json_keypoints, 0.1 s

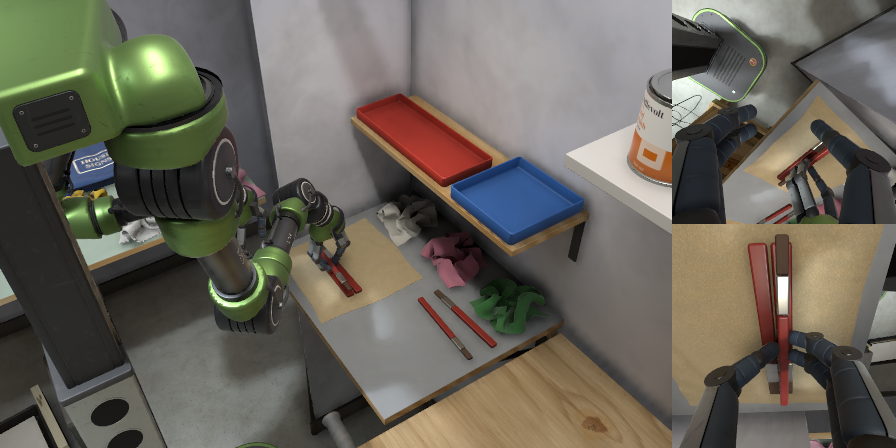R 443 133 936, -1 0 -100, -100 -4 1, 8, tips 0 -13 145, 12 13 146, -12 11 147. L 292 225 1002, 8 -1 -100, 83 56 6, 59, tips 0 39 145, 12 -38 147, -12 -38 147. Base. Camera -50 -884 1997, 35 68 -64, 86 -50 -7
{"right": {"points": [443.4, 132.5, 1055.6, 456.9, 133.1, 935.5, 428.7, 132.0, 935.7], "thumb": [0.0, -13.3, 145.2], "index": [11.5, 13.0, 146.4], "middle": [-11.5, 11.0, 146.7]}, "left": {"points": [281.9, 226.5, 1121.6, 324.6, 247.5, 1004.5, 259.0, 203.3, 999.5], "thumb": [0.0, 38.7, 145.3], "index": [11.5, -37.6, 146.5], "middle": [-11.5, -37.6, 146.5]}, "base": [0.0, 0.0, 0.000]}

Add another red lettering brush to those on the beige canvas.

{"right": {"points": [444.2, 132.1, 1053.0, 453.5, 132.5, 932.9, 433.5, 131.5, 933.0], "thumb": [0.0, -5.7, 142.5], "index": [11.5, 7.9, 144.7], "middle": [-11.5, 3.7, 144.1]}, "left": {"points": [281.9, 226.2, 1121.6, 324.8, 247.5, 1004.6, 258.9, 203.1, 999.5], "thumb": [0.0, 39.2, 145.2], "index": [11.5, -38.0, 146.5], "middle": [-11.5, -38.0, 146.5]}, "base": [0.1, -0.1, 0.000]}
